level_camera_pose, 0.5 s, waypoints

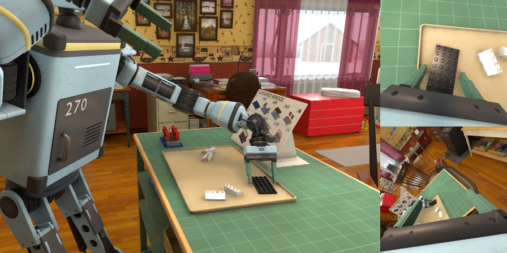R -55 -10 589, 83 54 14, -9 39 -92, 110. L 261 476 1030, 3 85 -52, -100 0 -5, 78. Base. Camera 501, 0 26 97, 100 0 0
R486498397583554514491539408110 L565619507503585448400500495078 B500500500

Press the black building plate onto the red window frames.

L565620507503585448400500495038
